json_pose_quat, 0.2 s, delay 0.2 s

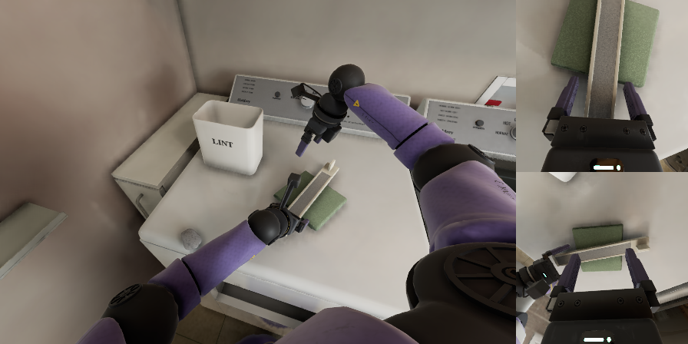R 399 -355 1114, 22 9 -97, 28 -96 -2, 68. L 309 -259 980, 29 -67 -68, -92 -39 -1, 68. Camera 94 -42 1458, 60 -32 -73, -47 -88 0
{"right": {"position": [0.399, -0.355, 1.114], "rotation": [0.029, -0.983, -0.138, -0.118], "gripper": 0.068}, "left": {"position": [0.309, -0.259, 0.980], "rotation": [0.216, 0.764, -0.508, 0.335], "gripper": 0.068}}

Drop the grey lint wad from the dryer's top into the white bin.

{"right": {"position": [0.398, -0.344, 1.112], "rotation": [0.026, -0.984, -0.135, -0.115]}, "left": {"position": [0.307, -0.246, 1.007]}}
